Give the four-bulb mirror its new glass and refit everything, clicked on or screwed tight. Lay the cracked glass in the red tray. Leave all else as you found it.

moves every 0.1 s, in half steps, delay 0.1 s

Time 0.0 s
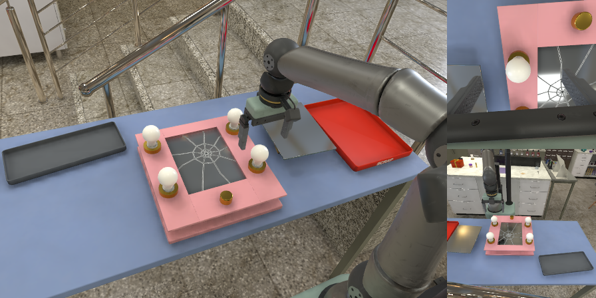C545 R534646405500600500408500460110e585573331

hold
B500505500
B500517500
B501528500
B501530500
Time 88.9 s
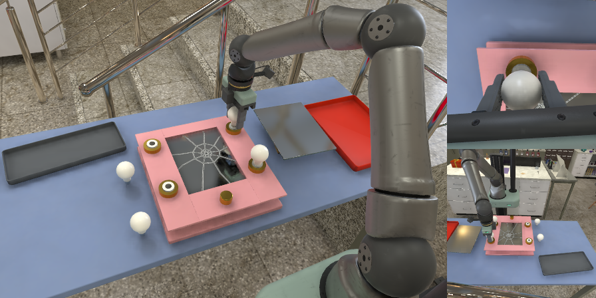C545 R520666446500600500557500418046e575563389

R500496500500384500500
R500496500500388500500
R500496500498416499500
R500496500498448499514
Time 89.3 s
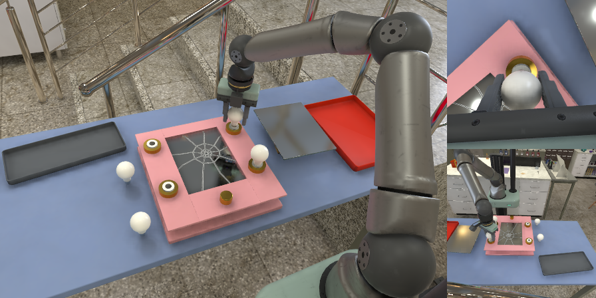C545 R520666446500600500600500492046e584569394

R500496500500476500500
R499500497
hold
R501502498498508499500
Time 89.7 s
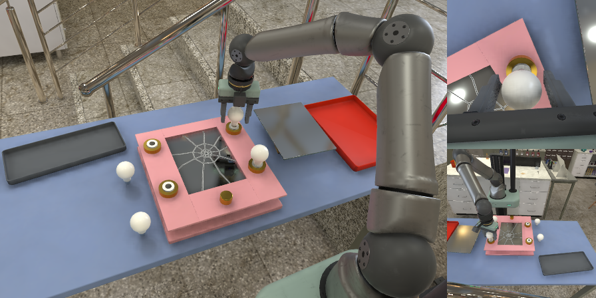C545 R520666446500600500600500503060e584569394

R501500498500548500500
R500500500500592500500
R500500500500612500500
R499500502500614500500e472482484
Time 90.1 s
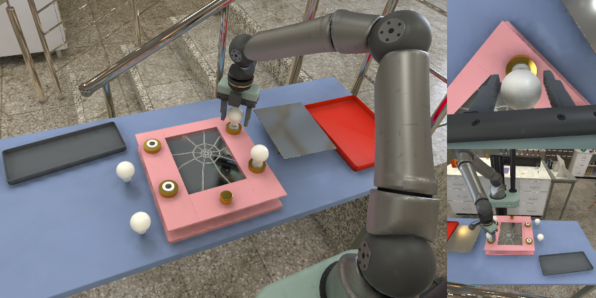C545 R520666446500600500585500448060e580566392

R500500500500616500500
R500500500500616500500
R501500498501614498500
R500500500501614498500
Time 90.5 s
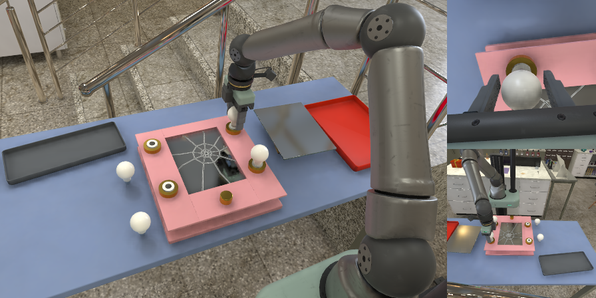C545 R520666446500600500515500401060e573562388

R500500500500616500500
R500500500500616500500
R500500500500616500500e473490486
R500500500500616500500
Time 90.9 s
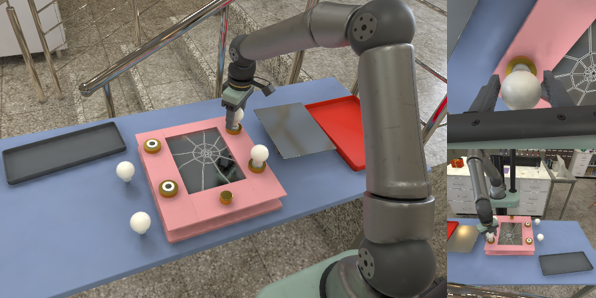C545 R520666446500600500433500426060e566559384

R502500501500616500500
R500500500501614498500
R500500500501614498500
R500500500500616500500
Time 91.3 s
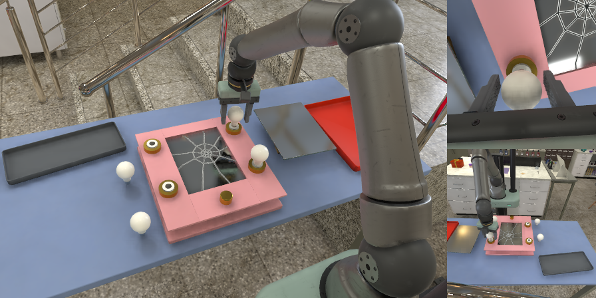C545 R520666446501600500400501493060e560558381

R500500500500616500500
R500500500500616500500
R500500500500616500500e475500487
R500500500501614498500
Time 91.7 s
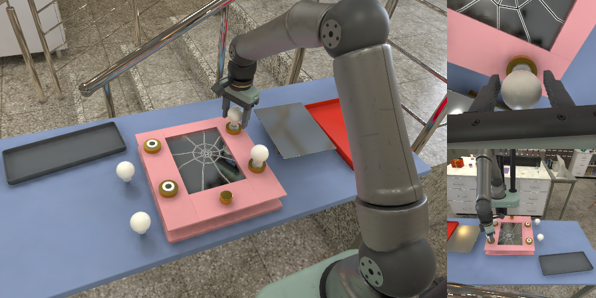C545 R520666446500600499440501580060e552558377

R500502500501614498500
R498502499502616501500
R500500500502616501500
R500500500500614500500
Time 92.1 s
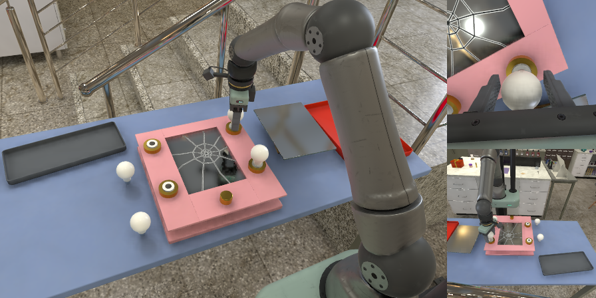C545 R520666446500600500523500597060e545558374

R500500500500614500500
R500500500501610498500
R500500500501584498500
R500500500500552500483e491502496
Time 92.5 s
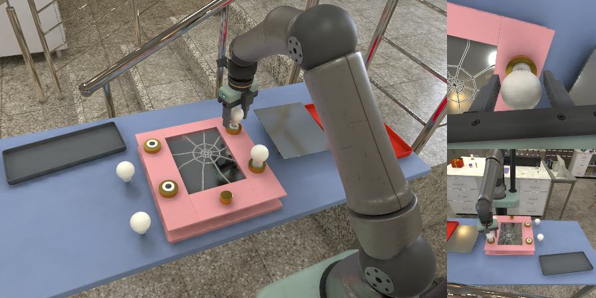C545 R520666446501600500584500554060e538560371

R500500500500526500500
hold
hold
R500500500500498500496
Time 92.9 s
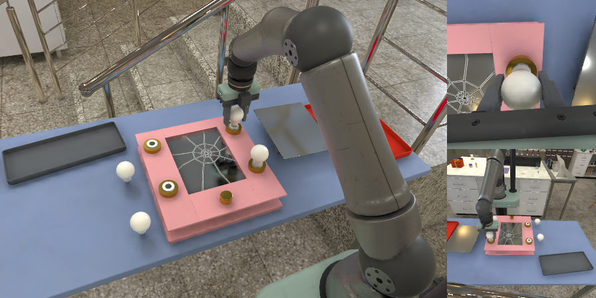C545 R520666446500600500590500543046e538560371

hold
hold
R500500500500454500500
R500500500500408500500
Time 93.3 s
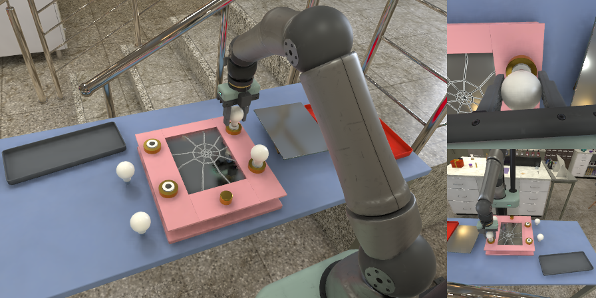C545 R520666446500600500588500548045e538560371

R500500500500390500500
R500498500500390500500
R500498500500390500500
R500498500498390499500
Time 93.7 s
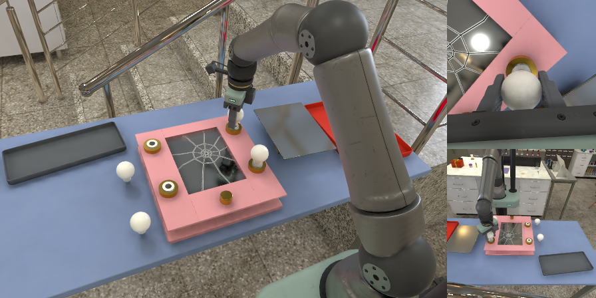C545 R520666446500600500514500599045e545558374

R500498500498390499500
R500498500497390501500e537498516
R500498500497390501500
R500498500498390499500
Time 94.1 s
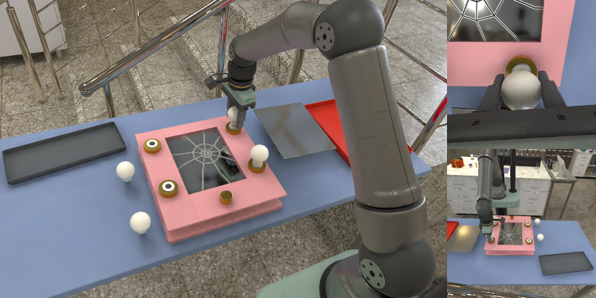C545 R520666446500600500436500577045e552557377

R500498500498390499500
R500498500498390499500
R500498500498390499500
R500496500498390499500
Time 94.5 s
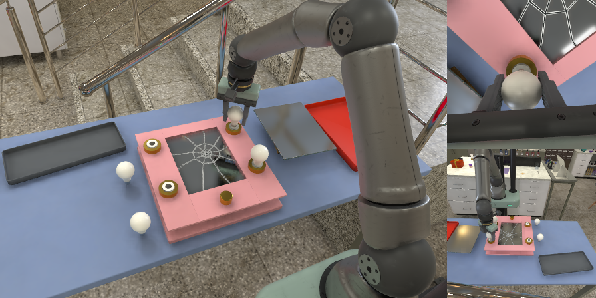C545 R520666446500600500401500514045e557558379

R500496500498390499500e534506517
R500496500500390500500
R500496500500390500500
R500496500500390500500
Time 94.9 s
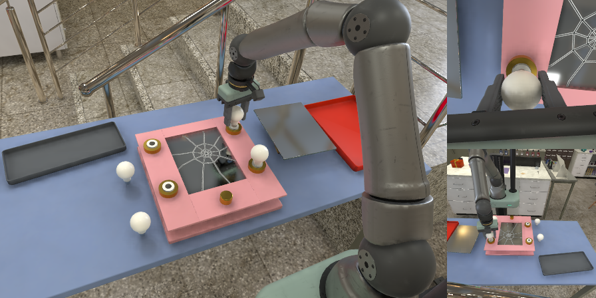C545 R520666446500600500423500436045e564559383

R500496500500390500500
R500496500500390500500
R500496500500390500500
R500496500500390500500e535514519
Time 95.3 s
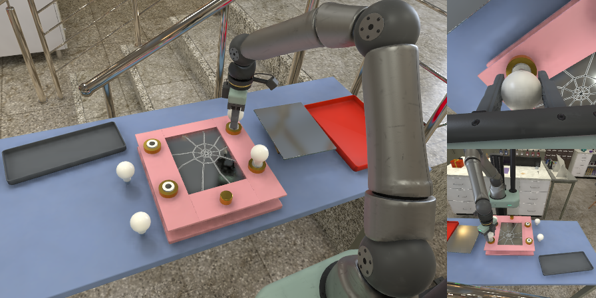C545 R520665446500600500506500400045e572561387

R500496500500390500500
R500494500500390500500
R500494500500390500500
R500494500500388500500
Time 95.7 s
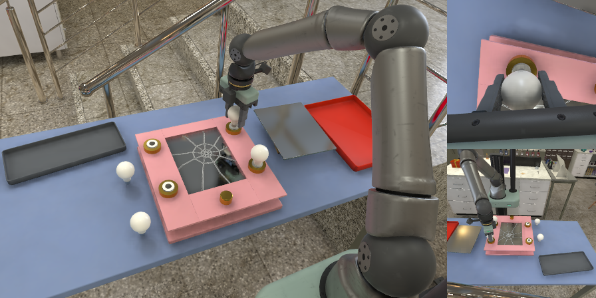C545 R520664446500600500578500438045e579565391

R501500498498390499500
R501502498498398499500
R500502500499436502500
hold
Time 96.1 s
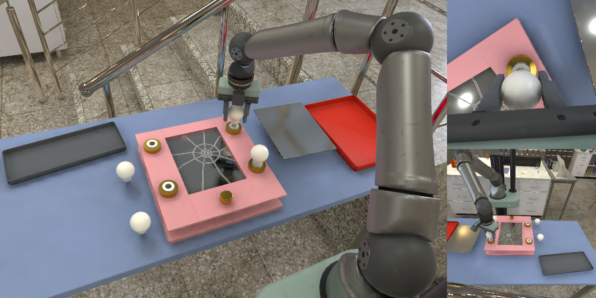C545 R520665446500600500600500502045e584569394

R498500499
hold
hold
R500498500
hold
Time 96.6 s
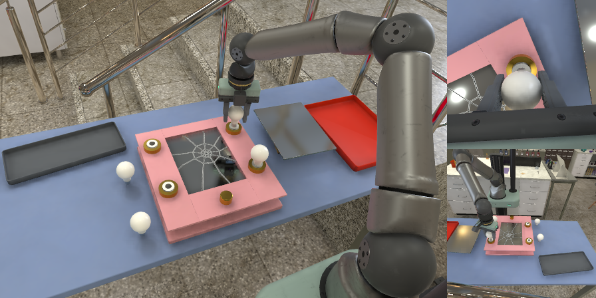C545 R520665446500600500600500503045e584569394

hold
hold
R500476500
R497454501500504500500e502488490
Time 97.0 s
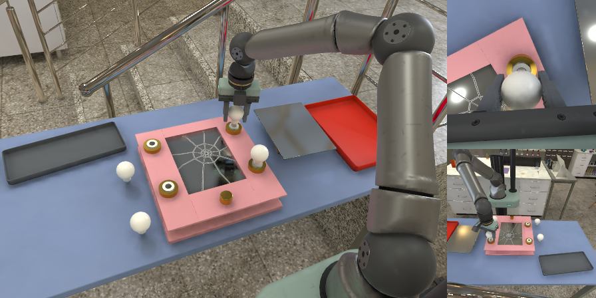C545 R520663446500600500600500503045e584568393

R479458508500522500500e484494496
R460478518500548500500e459504504
R446492520501578498500e440508507
R443500521501600498500
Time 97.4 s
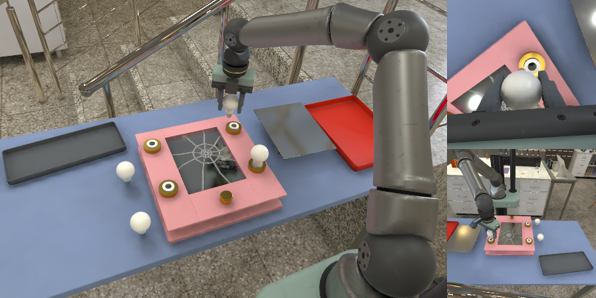C545 R512656449500600500595500468045e577568393

R442506523500608500500
R442506523500610500500
R442504523502610501500
R442504523503612499500
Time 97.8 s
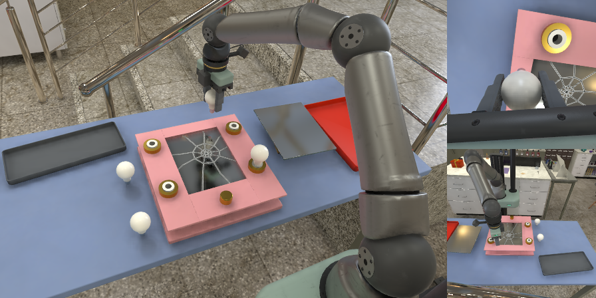C545 R500657454500600500540500408045e562572394

R445506522501612498500
R445506522500610500500
R445508522502610501500
R445512522502610501500e441548505
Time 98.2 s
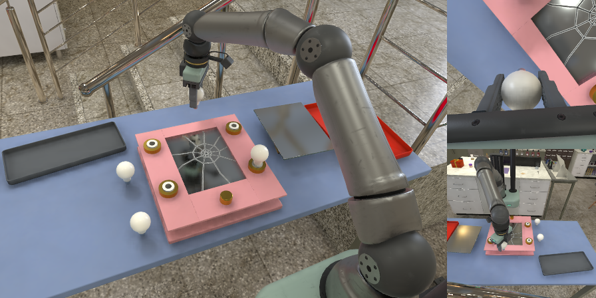C545 R487659459500600500458500409045e547579394

R448524519500606500500
R458536517500598500500
R474548511502568501500
R487554505502536501500
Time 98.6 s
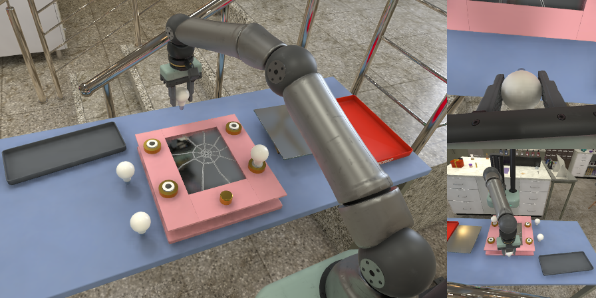C545 R478665462500600499412500453045e538589395

R497554503500516500500
R499554502
R500550500
R501542498
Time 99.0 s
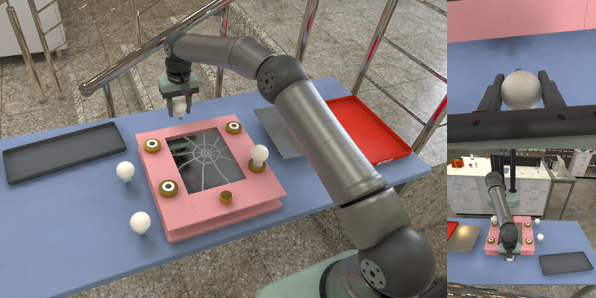C545 R478677463501600500407500463045e535595396

R500524500
hold
hold
hold
R500506500
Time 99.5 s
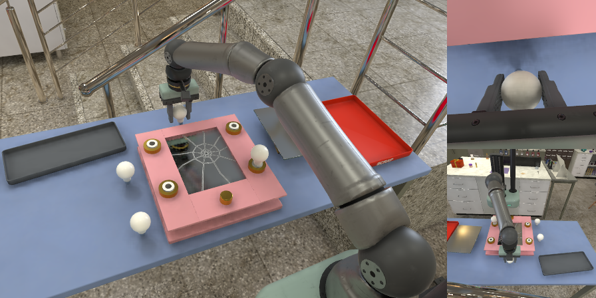C545 R478681463500600500407500463045e534597397

R500512500
R500512500
R500508500502500501500
R500506500
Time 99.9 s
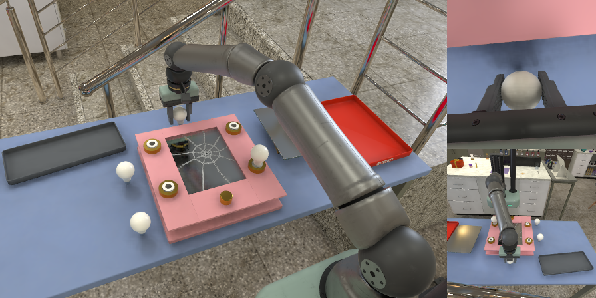C545 R478684463500600500407500463045e534598397

R500502500500500500518
hold
hold
hold
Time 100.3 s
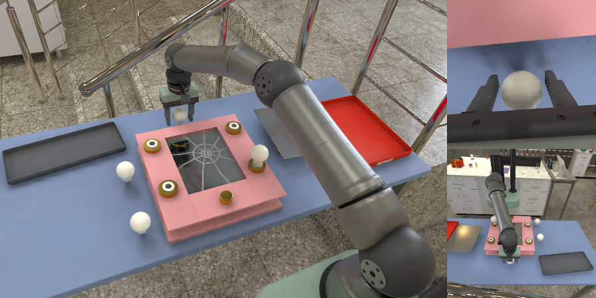C545 R478684463500600500407500463063e534598397

R500496500
R500474500
R500448500
R500434500
